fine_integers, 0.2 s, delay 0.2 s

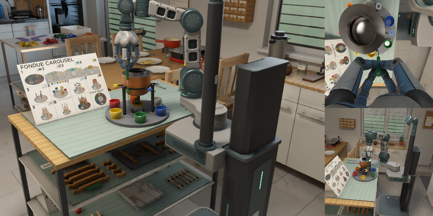R 401 203 297, 1 0 -100, -71 70 -1, 7, tips 0 -13 157, 12 0 157, 0 13 157, -14 0 157. Base. Camera -762 990 673, 70 -60 -39, -65 -76 1
40085,20321,29654,-12071,28955,-68,708,0,-1338,15657,1164,0,15711,0,1271,15670,-1438,0,15707,0,0,0

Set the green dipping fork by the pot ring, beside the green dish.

40063,20232,24872,-12067,29004,14,0,0,274,14749,-1535,-200,13907,0,-1426,13868,1265,-200,14000,2,0,-2
